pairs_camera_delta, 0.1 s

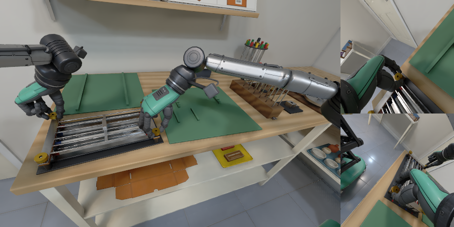R -42 51 426, -8 77 63, -90 21 -38, 16, tips 14 31 124, 24 62 125, 6 62 125, -10 40 62, -21 39 56. L -360 3 437, -11 77 63, 99 9 6, 16, tips 15 -29 124, 24 -59 125, 6 -62 125, -10 -40 61, -21 -39 55. Base. Head -22 25. Camera 1186, 10 -77 -63

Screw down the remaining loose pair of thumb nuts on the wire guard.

R: position x=-1 y=+1 z=+0 rotation rx=-2.1 ry=+20.6 rz=+17.1 grip=-15 thumb thumb_x=+3 thumb_y=+22 thumb_z=-8 index index_x=-2 index_y=-10 index_z=-3 middle middle_x=+0 middle_y=-10 middle_z=-4 ring ring_x=+0 ring_y=+0 ring_z=-3 little little_x=+1 little_y=+0 little_z=-1 | L: position x=+1 y=-1 z=+0 rotation rx=-2.7 ry=+20.7 rz=+16.9 grip=-15 thumb thumb_x=+1 thumb_y=-20 thumb_z=-7 index index_x=-2 index_y=+8 index_z=-3 middle middle_x=+0 middle_y=+8 middle_z=-3 ring ring_x=+0 ring_y=+0 ring_z=-2 little little_x=+0 little_y=+0 little_z=-2 | base forward=+0 left=+0 turn_left=+0.0 | head pan=+0.1 tilt=-0.1
